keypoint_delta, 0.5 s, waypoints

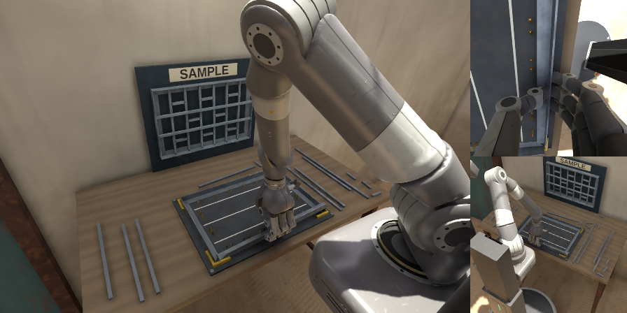R 146 634 573, 8 99 -8, 50 -11 -86, 0, tips 0 -9 174, 30 11 177, 0 10 178, -30 10 177. Base. Camera 680, 2 53 85, 100 -3 0

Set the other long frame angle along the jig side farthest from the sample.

R503477507500498484500496484t500521490i500487495m500486494r500487494 B500500500
